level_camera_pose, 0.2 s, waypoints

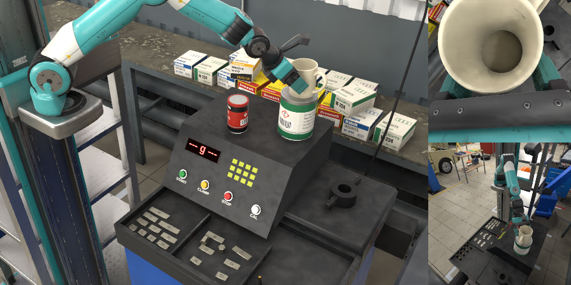R 233 622 1148, 68 72 18, 26 0 -97, 78. Camera 1021, 0 59 80, 100 1 0
R558656537568572518526500403078

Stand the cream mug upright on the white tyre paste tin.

R558656537568572518526500403094
